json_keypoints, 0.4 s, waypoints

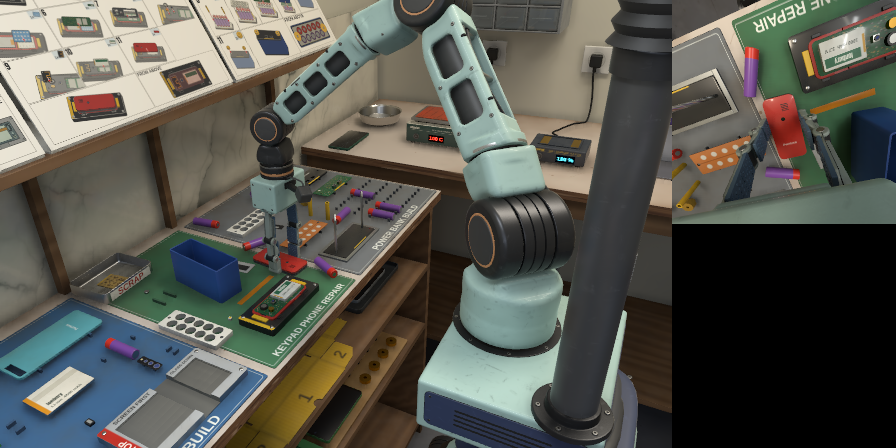R 503 -123 23, 0 1 -100, 8 100 1, 50. Base. Camera -89 671 623, 45 -76 -47, -87 -49 -4
{"arm": {"points": [502.9, -124.1, 143.1, 500.4, -157.8, 22.7, 506.1, -87.8, 23.5]}, "base": [0.0, 0.0, 0.000]}

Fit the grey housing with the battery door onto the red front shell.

{"arm": {"points": [502.8, -123.8, 142.8, 500.8, -152.8, 22.5, 505.7, -92.8, 23.0]}, "base": [-0.1, 0.1, 0.000]}
